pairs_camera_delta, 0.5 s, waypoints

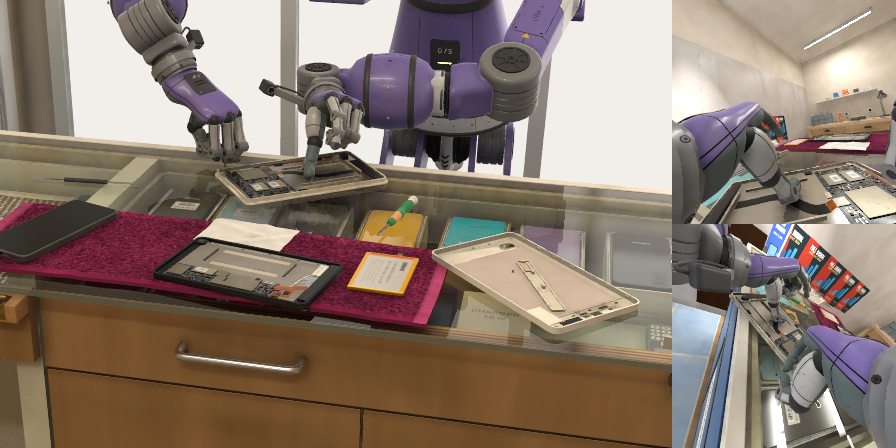R -165 -84 1553, 4 93 37, 77 21 -61, 0, tips 17 37 106, 18 57 107, 6 44 74, -10 40 66. L -19 -91 1472, -13 84 -52, -44 42 79, 49, tips 14 -3 120, 15 -89 124, 6 -44 74, -10 -40 66. Camera 538, 2 -92 -39

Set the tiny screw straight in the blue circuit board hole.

R: position x=-2 y=-4 z=+3 rotation rx=+2.9 ry=+19.7 rz=+4.7 thumb thumb_x=+0 thumb_y=+0 thumb_z=+0 index index_x=+0 index_y=-1 index_z=+0 middle middle_x=+0 middle_y=+0 middle_z=+0 ring ring_x=+0 ring_y=+0 ring_z=-1 | L: position x=+0 y=+4 z=+1 rotation rx=+0.0 ry=+0.3 rz=-0.5 grip=+10 thumb thumb_x=-5 thumb_y=+9 thumb_z=-1 middle middle_x=+0 middle_y=+0 middle_z=+0 ring ring_x=+0 ring_y=+0 ring_z=+0
